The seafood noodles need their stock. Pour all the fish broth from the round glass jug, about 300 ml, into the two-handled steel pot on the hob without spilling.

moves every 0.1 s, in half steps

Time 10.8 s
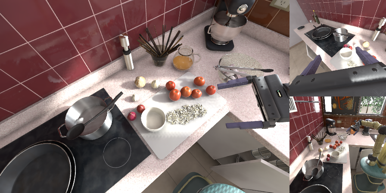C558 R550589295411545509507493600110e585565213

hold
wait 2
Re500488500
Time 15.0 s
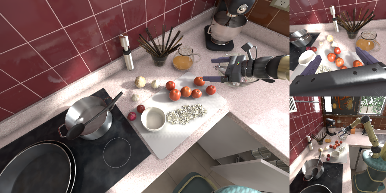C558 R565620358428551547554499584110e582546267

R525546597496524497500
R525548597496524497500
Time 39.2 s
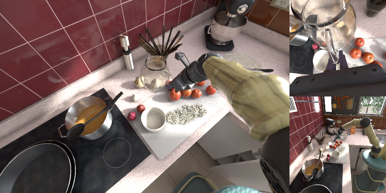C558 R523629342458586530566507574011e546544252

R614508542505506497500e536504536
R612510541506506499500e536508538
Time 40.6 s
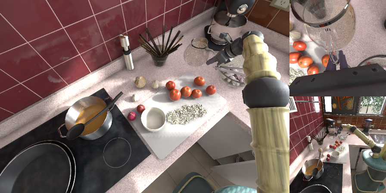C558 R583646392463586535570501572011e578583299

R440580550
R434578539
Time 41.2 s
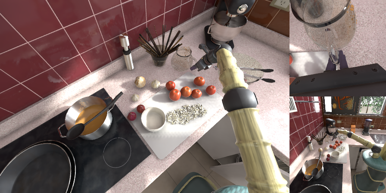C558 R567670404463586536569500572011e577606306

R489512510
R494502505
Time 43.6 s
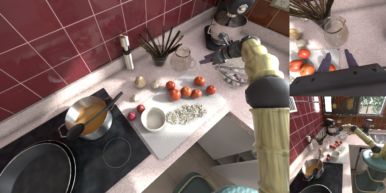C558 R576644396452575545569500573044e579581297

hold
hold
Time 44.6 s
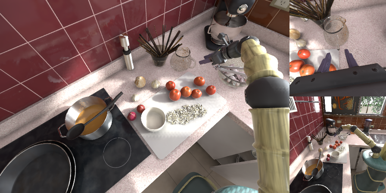C558 R576644396452576545569500573044e579581298

hold
hold
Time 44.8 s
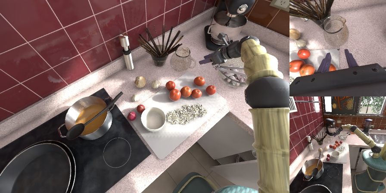C558 R576644396452576545569500573044e579581298

hold
hold
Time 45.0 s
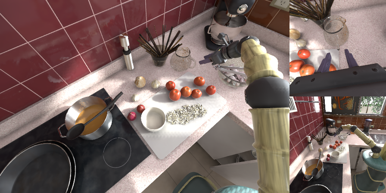C558 R576644396452576545569500573044e579581298

hold
hold
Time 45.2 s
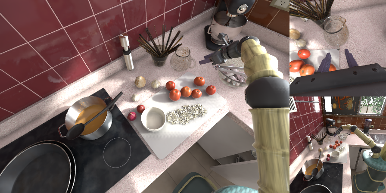C558 R576644396452576545569500573044e579581298

hold
hold
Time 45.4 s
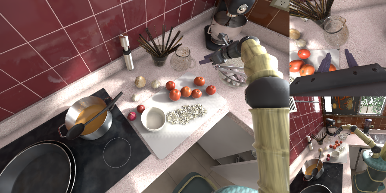C558 R576644396452576545569500573044e579581298

done
